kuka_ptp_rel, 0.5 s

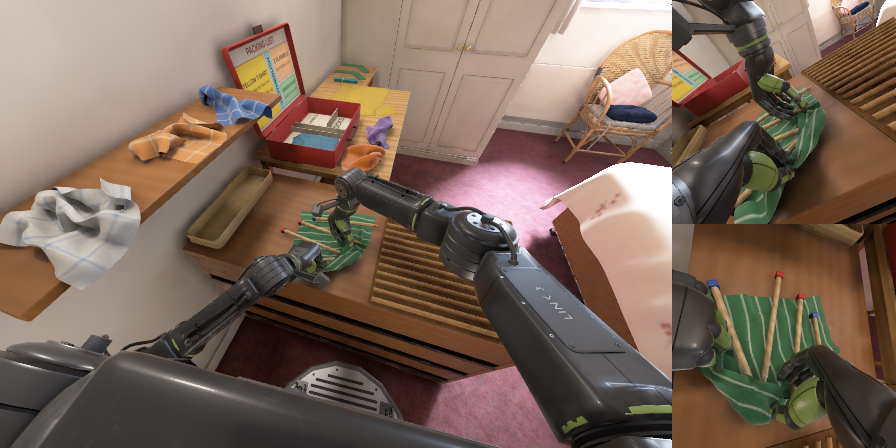R joints 74 -7 -92 47 77 -71 6, 506 74 740, -32 -38 -87, 57 66 -49, 36, tips 15 21 124, 21 73 125, 4 72 125, -13 73 122, -28 75 110. L joints 0 32 -30 126 7 -66 44, 404 135 731, 13 -18 -97, -99 6 -15, 0, tips 14 -38 125, 21 -51 126, 4 -49 126, -12 -47 122, -28 -49 109. Torso joints 351. Base. Head 12 50. Camera 97 18 1315, 63 13 -77, 21 -98 0

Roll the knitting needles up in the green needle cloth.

R: PTP_REL {A1 -1.87, A2 -0.02, A3 -0.48, A4 -0.76, A5 -1.05, A6 1.56, A7 -0.33}
R: GRIP(35.9)
